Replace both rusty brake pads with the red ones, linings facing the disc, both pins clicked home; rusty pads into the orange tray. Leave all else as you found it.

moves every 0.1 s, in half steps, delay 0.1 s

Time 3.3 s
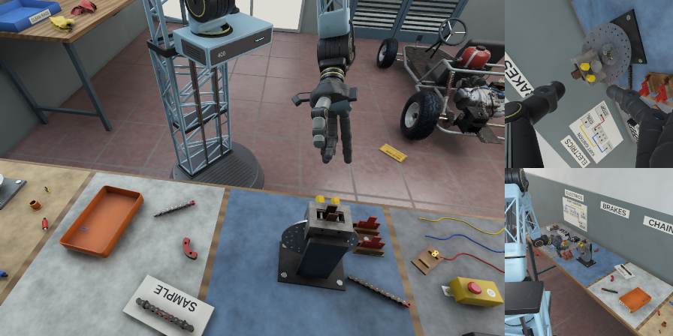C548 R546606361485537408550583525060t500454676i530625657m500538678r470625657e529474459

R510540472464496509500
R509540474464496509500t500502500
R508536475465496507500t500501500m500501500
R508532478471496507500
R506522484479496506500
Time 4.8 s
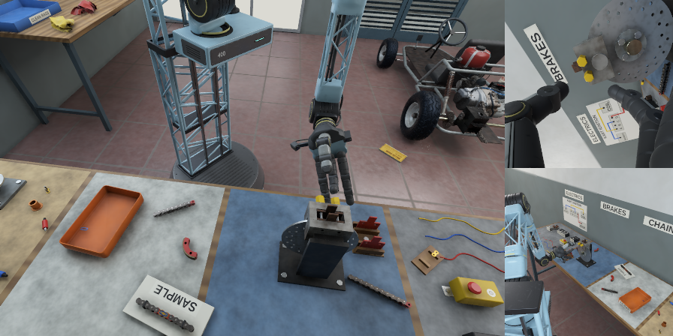C548 R549617347487500401542591494047t500463676i530619662m500533678r470619662e550506447

R497498438t500513497i500503498m500481495r500503498e486510473
R498498449t500502500i500505495m500498500r500505495e490510478
R500500466t500503501i500505495m500500502r500505495
R497500479t500510498i500501499m500487497r500501499
R498498490t500499501i500502498m500502501r500502498
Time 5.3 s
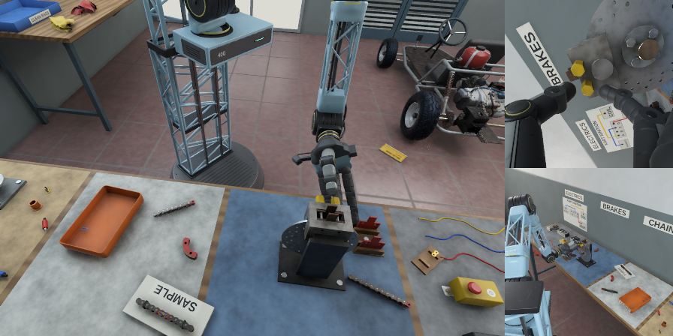C548 R549617335487500401542591495034t500469675i530623658m500527678r470623658e548508442

Rt500499501
hold
hold
Rt500501500m500499500
Rt500505500m500495500
hold
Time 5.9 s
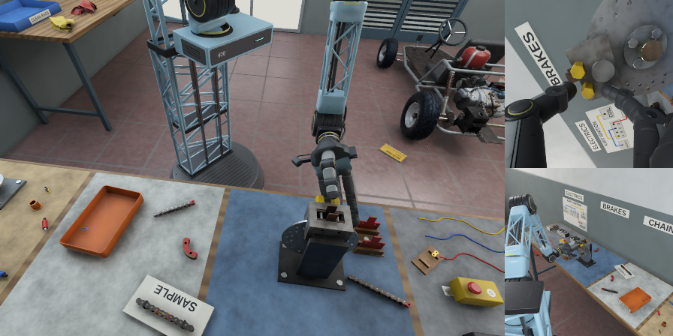C548 R549617335488500401542591495031t500471676i530625657m500526678r470625657e548508442

Rt500505500m500495500
Rt500505500m500495500
Rt500505500m500495500
Rt500505500m500495500
Rt500501500m500495500
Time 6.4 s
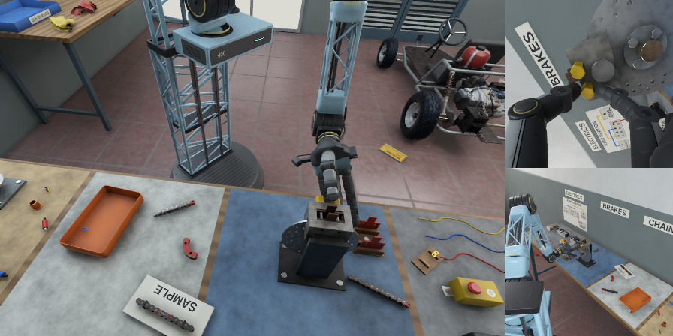C548 R549617335488500401542591495018t500478676i530625657m500519678r470625657e548508442

Rt500504499m500495499
Rt500517493i500497503m500476489r500497503
Rt500529486i500494505m500459476r500494505
Rt500534481i500493506m500452468r500493506
Rt500533482i500492506r500492506
R501500506t500533482i500492506m500452468r500492506
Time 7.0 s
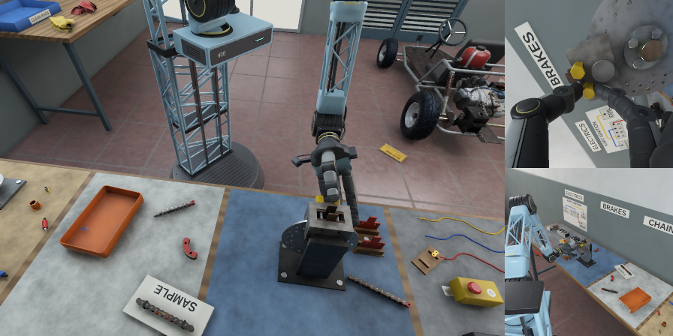C548 R549617334488500401542591495012t500481675i530619662m500516677r470619662e548508441

R501500511t500532483i500492506m500453470r500492506
R502500520t500531484i500492505m500454471r500492505
R506500531t500533482i500492505m500452468r500492505
R506500539i500492505r500492505
R505500541i500492505r500492505
